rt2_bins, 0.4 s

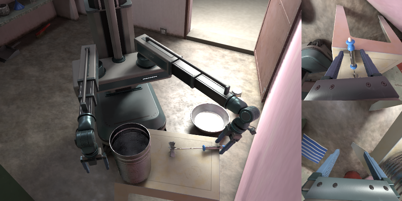R 627 -236 462, 0 0 -100, 10 100 0, 80. L 692 355 480, -7 -38 -92, 98 -18 0, 55. Camera 1252 -102 1462, -69 16 -70, 27 96 -5

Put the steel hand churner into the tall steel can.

0 128 128 128 128 128 128 0 129 128 128 128 128 127 255
